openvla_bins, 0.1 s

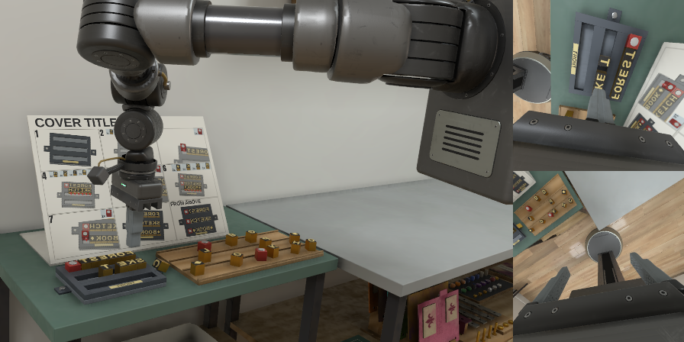R 340 -205 1007, -10 97 21, 92 1 39, 110. L -227 127 997, -10 97 21, -63 -23 74, 0. Camera 430, 10 -97 -21

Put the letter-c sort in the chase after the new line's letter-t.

128 128 128 128 128 128 255 128 128 128 128 128 128 0
